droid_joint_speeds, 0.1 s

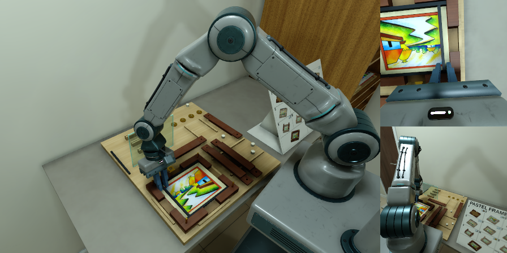R joints -26 51 5 100 9 41 29, 454 267 49, -26 4 -97, 13 99 1, 13. Torso joints 592. Base. Camera 61 612 731, 49 -60 -63, -75 -66 4

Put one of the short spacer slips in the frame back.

[-0.06, -0.11, 0.03, 0.28, 0.03, -0.19, 0.04, 0.81, 0.000, 0.000, 0.000, 0.00]
